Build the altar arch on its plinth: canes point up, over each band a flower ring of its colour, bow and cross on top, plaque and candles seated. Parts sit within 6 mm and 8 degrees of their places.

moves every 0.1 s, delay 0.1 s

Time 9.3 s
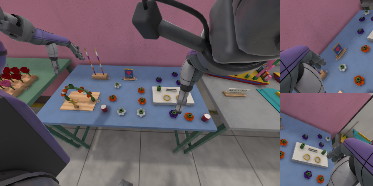C549 R526548293500600500541500591096t515488623i521606624m504606625r487607622e590495255 L429558340500600500459500409096t515512623i521394624m504394625r487393622e385560275 E524548

hold
E490492
E464473
E432449
E407431
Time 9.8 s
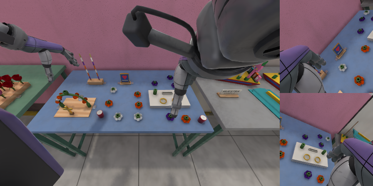C543 R518550296500600500530500595096t515488623i521606624m504606625r487607622e586497265 L416560330500600500470500405096t515512623i521394624m504394625r487393622e381562260 E517543

E401427
E415437
E447460
hold
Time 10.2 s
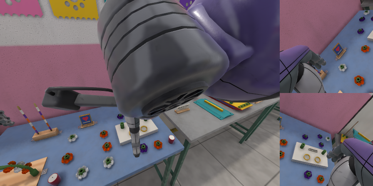C527 R493556297500600500493500600096t515488623i521606624m504606625r487607622e567503293 L385566291500600500507500400096t515512623i521394624m504394625r487393622e378568213 E496527

hold
hold
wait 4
Li499500500m500508500r500503501
Li497500500m500530494r500525500
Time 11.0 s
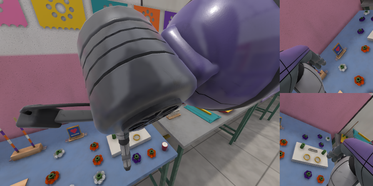C526 R491556296500600500490500599096t515488623i521606624m504606625r487607622e565503295 L383566287500600500510500401096t515512623i521394624m504394625r487393622e379568209 E494526

Li495500500m501553474r501555484
Li495500500m502551453r502559458
Lm502531457r503539446
Lm501510475r502512464
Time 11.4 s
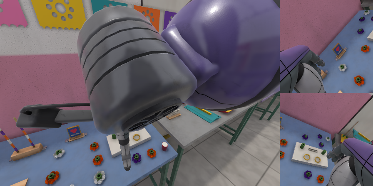C526 R491556296500600500490500599096t515488623i521606624m504606625r487607622e565503295 L383566287500600500510500401074t515512623i516395624m505452590r489455594e379568209 E494526

Lr501502484
Lm500500498r500500495
Lm500500499
hold
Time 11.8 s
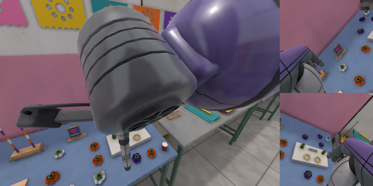C526 R491556296500600500490500599096t515488623i521606624m504606625r487607622e565503295 L383566287500600500510500401072t515512623i515395624m506456575r490460567e379568209 E494526

hold
R511490500500500503500
R522480499501500507500
R533472499502499510500
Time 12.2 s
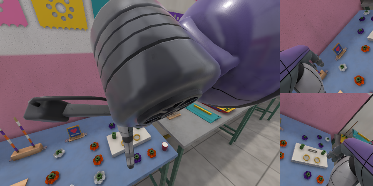C526 R495552296495600501490499599096t515488623i521606624m504606625r487607622e573504293 L383567287500600500510500401072t515512623i515395624m506457575r490460566e379568209 E494526

R539467499502499511500
R542466499501499512500
R543467499501499512500
R544470499502500512500e555524456
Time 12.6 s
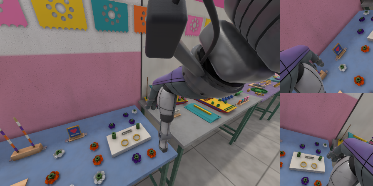C526 R512537296477597503489494599096t515488623i521606624m504606625r487607622e599511279 L383566287500600500510500401072t515512623i515395624m506457575r490460566e379568209 E494526

R545471499502500513500e549527451
R547472499501499513500e543531448
R547475500501499512500e534531449
R548477500502500512500
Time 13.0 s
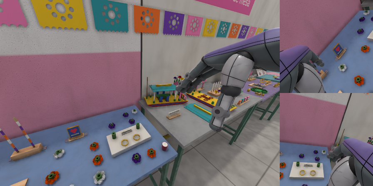C526 R531525295459591505489489599096t515488623i521606624m504606625r487607622e618523257 L383566287500600500510500401072t515512623i515395624m506457575r490460566e379568209 E494526

R550478499502500513500
R551481499501499513500
R551484500502499513500
R552488500502500513500
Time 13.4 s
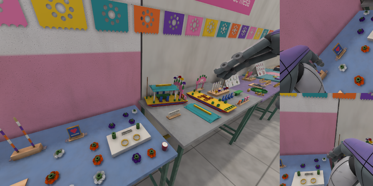C526 R553516295441580507491484598096t515488623i521606624m504606625r487607622e625536235 L383566287500600500510500401072t515512623i515395624m506457575r490460566e379568209 E494526

R552491499502500512500
R553494499501500512500
R551497499501499512500e498516479 Le500499500
R542500500501499510500
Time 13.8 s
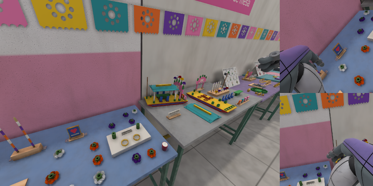C526 R575512295427568509494481598096t515488623i521606624m504606625r487607622e625544222 L383566287500600500510500401072t515512623i515395624m506457575r490460566e379568210 E494526

R532501500501500507500
R515501500
R504500500
hold
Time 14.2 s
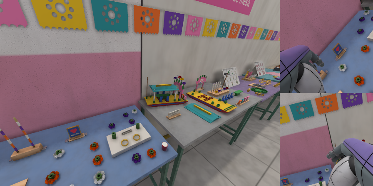C526 R584512294423563509495479598096t515488623i521606624m504606625r487607622e625546219 L383566287500600500510500401072t515512623i515395624m506457575r490460566e379568209 E494526

R499500500500500500500
hold
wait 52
R500503501 L500503500
R500509502e499501494 L500509500e501510503
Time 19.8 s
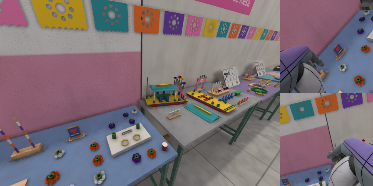C526 R584512294423563509495479598096t515488623i521606624m504606625r487607622e624546219 L383566287500600500510500401072t515512623i515395624m506457575r490460566e379568209 E494526

R500516502e498505491 L500516500499500500500e500518505
R500520501499500500500e498510491 L500521500e500523505
R500523500e497513490 L500524500e502526503
R500526500e497515489 L500526500e503528502
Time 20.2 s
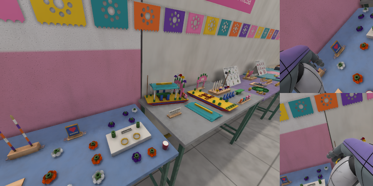C526 R584513293423563508495481598096t515488623i521606624m504606625r487607622e624543212 L383567285500600499510499401072t515512623i515395624m506457575r490460566e380571208 E494526

R500521499e497514492 L500521500e501524502
R500520499e498516495 L500520500e500522503
R500520500e498517496 L500520500e500522502
R500520500e498517496 L500521500e501522502
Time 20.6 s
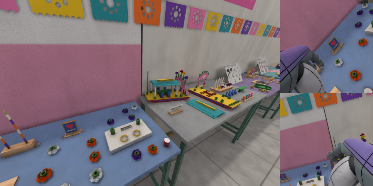C526 R584513290423563509495480598096t515488623i521606624m504606625r487607622e623540207 L384568283500600499510499401072t515512623i515395624m506457575r490460566e380572207 E494526

R500519500e498516496 L500519500e501521502
R500519500e498515496 L500518500e501520502
R500519500e498516497 L500518500e501520501
R500518499501500500500e498515497 L500518500e501519501
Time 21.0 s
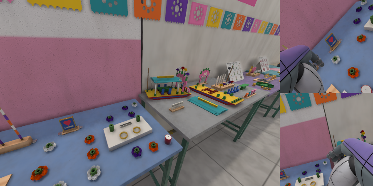C526 R584514288423563509495480598096t515488623i521606624m504606625r487607622e622538203 L384568281500600499510499401072t515512623i515395624m506457575r490460566e381573206 E494526

R500517499e498515497 L500517500e501519501
R500517499e498514497 L500517500e501519501
R501515500e498513498 L500515500e500518501
R500510500e499513501 L500510500501500500500e498515503
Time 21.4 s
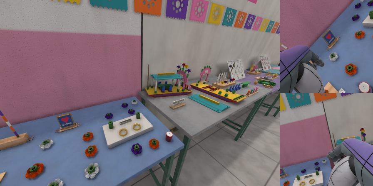C526 R584514286423563509495480598096t515488623i521606624m504606625r487607622e621537200 L384568279500600499510499401072t515512623i515395624m506457575r490460566e382573205 E494526

R500504499
hold
hold
hold
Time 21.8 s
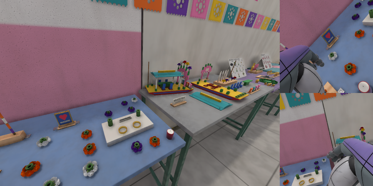C526 R585511285423563509495479598096t515488623i521606624m504606625r487607622e621535200 L384565278500600500510500401072t515512623i515395624m506457575r490460566e381571204 E494526

hold
hold
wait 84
L490501507502496497500t500495502i500510502
L478501515504492495500t500490502i500516502
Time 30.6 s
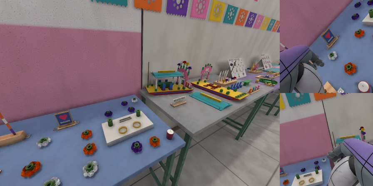C526 R585512285423563509495480598096t515488623i521606624m504606625r487607622e621535200 L384566279500600500511500401072t515512623i515395624m506457575r490460566e381572204 E494526

L468501522506488493500t500489501i500516501
L464501526507486492500t500488500i500511500
L462502527508485491500t500490500i500511500
L462503527508485491500t500489500i500512500
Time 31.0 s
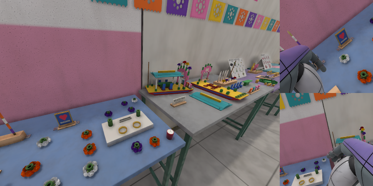C526 R585512285423563509495480598096t515488623i521606624m504606625r487607622e621535200 L370566289511599510529506405048t515498625i515413625m506457575r490460566e380570207 E494526

L462504527507485492500t500489500i500511500
L461505527508484492500t500490500i500512500
L462506527508484491500t500490500i500512500
L463507526508485491500t500491500i500506500
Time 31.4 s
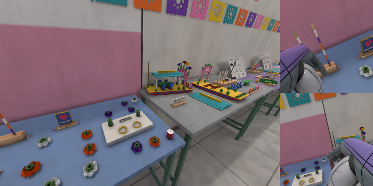C526 R585512285423563509495480598096t515488623i521606624m504606625r487607622e621535200 L354568301521595524551510415029t515486625i515428626m506457574r490460566e378566211 E494526

L464508526508485492500t500490500i500505500
L463510526508484492500t500496500
L464511526508484492500t500492498i501512497m500500499r500500499
L464513526508484491500t500498500i500501500m500499500r500500499
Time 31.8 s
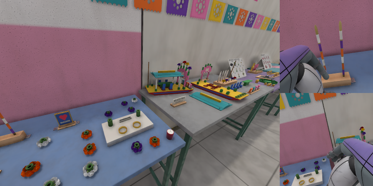C526 R585512285423563509495480598096t515488623i521606624m504606625r487607622e621535200 L338572313526588539570510429016t515476625i515435626m506457574r490460566e376561218 E494526

L465515526508484491500t500496499i500502499m500499500
L466516525508485492500t501489497i501508497m500500498r500500498
L473516521507488493500t500501500i500498500m500501500r500500501
L481513515505491495500t499501501i499495501r500500501
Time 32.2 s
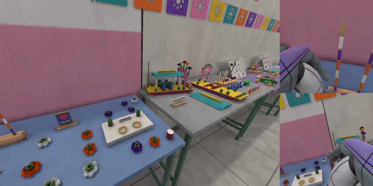C526 R585512285423563509495480598096t515488623i521606624m504606625r487607622e621535200 L324578324528579554585506447004t516468623i516443623m506456573r490460565e378561231 E494526

L490507508503494498500t499504502m500500501
Li499496501
hold
hold
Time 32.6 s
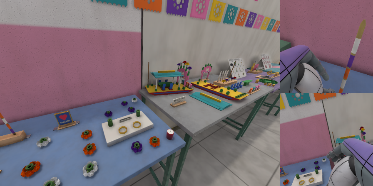C526 R585512285423563509495480598096t515488623i521606624m504606625r487607622e621535200 L320580327526576559588505454011t515472624i515435625m506456574r490460566e379562234 E494526

L505499509
L509499516t500496500i500503500
L510499518t500494500i500505500
L508499515500501500500
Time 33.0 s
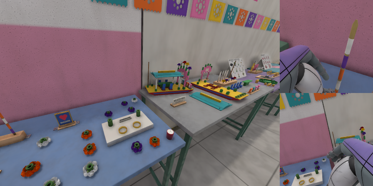C526 R585512285423563509495480598096t515488623i521606624m504606625r487607622e621535200 L322580332526576559588506454009t515470625i515436625m506456574r490460566e380562237 E494526

L505500509t500495500i501505500
Lt500495500i501505500
Lt500495500i501505500
Lt500495500i500505500
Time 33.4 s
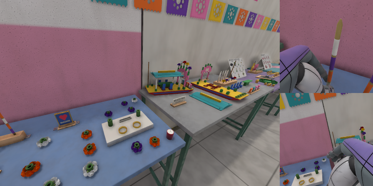C526 R585512285423563509495480598096t515488623i521606624m504606625r487607622e621535200 L324580335527576559588506453000t515464625i516442626m506456574r490460566e380562239 E494526

Lt500498499i500503499
L500500500t500494498i501506498m500500498r500500498
L500500500m500500497r500500497
Lt500492498i501507498m500500497
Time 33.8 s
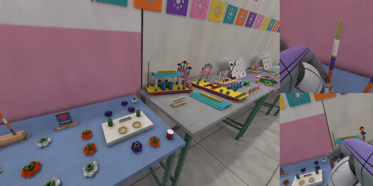C526 R585512285423563509495480598096t515488623i521606624m504606625r487607622e621535200 L324580335527576559588506453000t515463625i516444626m506456573r490460565e380562239 E494526

Lt501493498m500500497r500500497
Lm500500497r500500497
L500498500
L500488500m500500497r500499498
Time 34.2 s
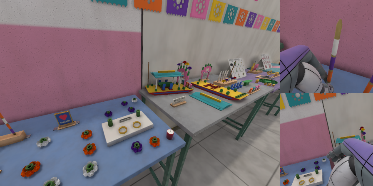C526 R585512285423563509495480598096t515488623i521606624m504606625r487607622e621535200 L324580335527576559588506453000t515462625i516444626m506456569r490460561e380562239 E494526

L500477500
L501469500
L503467500
L514468499500502500500
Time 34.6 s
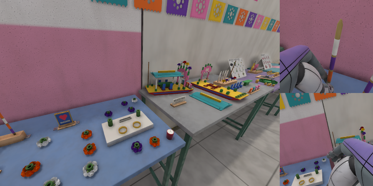C526 R585512285423563509495480598096t515488623i521606624m504606625r487607622e621535200 L325569335527576559588506453000t515462625i516444626m506456567r490459560e379557241 E494526

L527471498500504500500
L541480497500506500500
L551489498500507500500
L556495500499508500500
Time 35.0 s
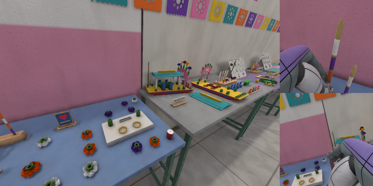C526 R585512285423563509495480598096t515488623i521606624m504606625r487607622e621535200 L338559334530577557585506447000t515462625i516444626m506456567r490459560e378558233 E494526

L555496501500508499500
L555497503500507499500
L556498504500507499500
L556498506500507499500
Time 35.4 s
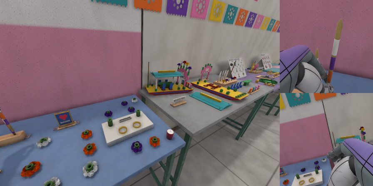C526 R585512285423563509495480598096t515488623i521606624m504606625r487607622e621535200 L363557335535577553579506439000t515462625i516444626m506456567r490459560e378561230 E494526

L556498508500507499500
L556499510500507500500
L553500511500506500500
L553501512500506499500
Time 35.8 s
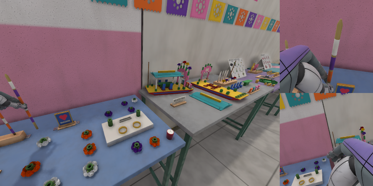C526 R585512285423563509495480598096t515488623i521606624m504606625r487607622e621535200 L387557338540577550573506432000t515462625i516444626m506456567r490459560e380564235 E494526

L554501514500506499500
L554502516500505500500
L552502516500505500500
L553503517500505499500
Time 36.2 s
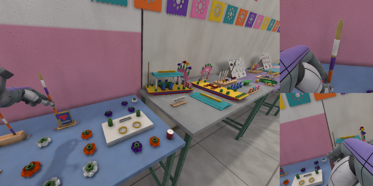C526 R585512285423563509495480598096t515488623i521606624m504606625r487607622e621535200 L411557344544577546567506426000t515462625i516444626m506456567r490459560e387568248 E494526

L552504518500505499500
L553505520500504500500
L550504521500504500500e525503531
L551505521500504500500e527501530
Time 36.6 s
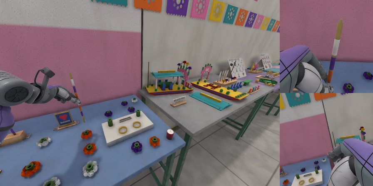C526 R585512285423563509495480598096t515488623i521606624m504606625r487607622e621535200 L434559352548577543562505422000t515462625i516444626m506456567r490459560e397571262 E494526

L550505521500504500500
L540505518
L529504514501502499500
L515502508
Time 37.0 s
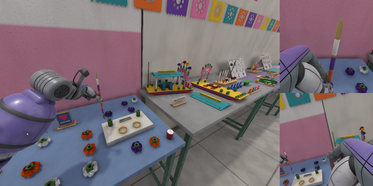C526 R585512285423563509495480598096t515488623i521606624m504606625r487607622e621535200 L454561360550577541558505419000t515462625i516444626m506456567r490459560e409572272 E494526

L504500502500500500500
hold
hold
L500504499
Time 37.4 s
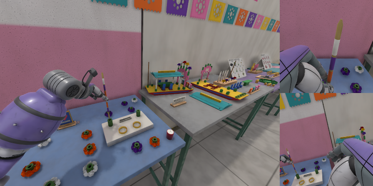C526 R585512285423563509495480598096t515488623i521606624m504606625r487607622e621535200 L456561361550576540558505419000t515462625i516444626m506456567r490459560e410572273 E494526

L500507498
L500509498
L500510499
L500514500
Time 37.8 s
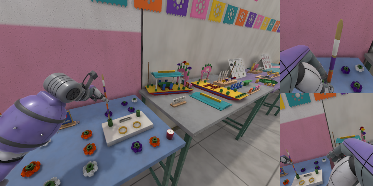C526 R585512285423563509495480598096t515488623i521606624m504606625r487607622e621535200 L456564361550576540558505419000t515462625i516444626m506456567r490459560e409574272 E494526

L500518500
L500519500
L500517500
L500511500
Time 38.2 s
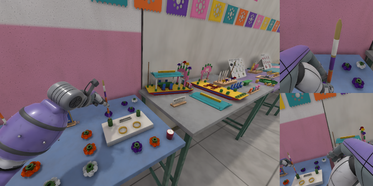C526 R585512285423563509495480598096t515488623i521606624m504606625r487607622e621535200 L456572361550576540558505419000t515462625i516444626m506456567r490459560e409578269 E494526

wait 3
L500500500
Lt501495498i501505498r500500499
L500501500t500498500i500502500r500500499
L500502500t500501500i500499500r500500501
